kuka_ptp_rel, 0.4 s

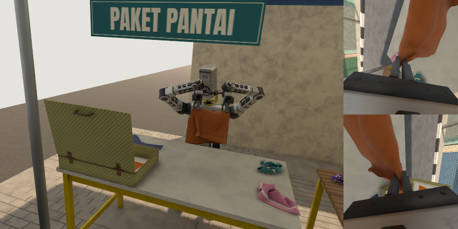R joints 125 30 -81 98 82 -95 -23, 494 -98 392, 71 0 -71, 71 0 71, 9. L joints 142 29 -103 98 95 -80 -23, 492 96 393, 70 0 -71, -71 0 -70, 7. Torso joints 325. Base. Camera 2071 -151 808, -96 -7 -28, -9 99 6

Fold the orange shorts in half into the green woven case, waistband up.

R: GRIP(5.1)
L: GRIP(6.1)
